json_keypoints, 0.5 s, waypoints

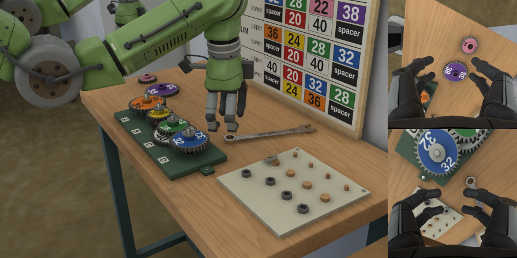R 487 -228 79, 7 6 -100, 71 70 9, 36, tips 19 -26 131, 18 26 131, -18 25 130, -18 -25 131. L 477 241 107, 0 0 -100, 93 36 0, 72, tips 18 44 146, 18 -44 146, -18 -44 146, -18 44 146. Base. Camera 92 -864 466, 39 79 -47, 88 -47 -7
{"right": {"points": [478.5, -234.8, 198.2, 466.6, -247.4, 76.1, 506.8, -208.1, 81.2], "thumb": [18.9, -26.1, 130.7], "index": [18.4, 26.4, 130.6], "middle": [-18.4, 25.0, 130.4], "ring": [-18.4, -24.9, 130.6]}, "left": {"points": [476.5, 241.2, 226.6, 519.6, 257.7, 106.7, 433.8, 224.3, 106.6], "thumb": [18.2, 43.9, 146.4], "index": [18.4, -44.1, 146.3], "middle": [-18.4, -44.3, 146.2], "ring": [-18.4, 44.3, 146.3]}, "base": [0.0, 0.0, 0.000]}

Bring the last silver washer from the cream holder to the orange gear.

{"right": {"points": [519.9, -266.0, 170.6, 502.2, -315.9, 59.3, 557.2, -305.3, 59.9], "thumb": [18.9, -25.9, 130.7], "index": [18.4, 26.0, 130.7], "middle": [-18.4, 25.0, 130.0], "ring": [-18.4, -24.9, 129.8]}, "left": {"points": [476.5, 241.4, 226.6, 520.1, 258.1, 106.6, 433.4, 224.3, 106.5], "thumb": [18.2, 44.0, 146.5], "index": [18.4, -45.0, 146.2], "middle": [-18.4, -45.2, 146.2], "ring": [-18.4, 44.2, 146.3]}, "base": [0.6, 0.2, 0.000]}
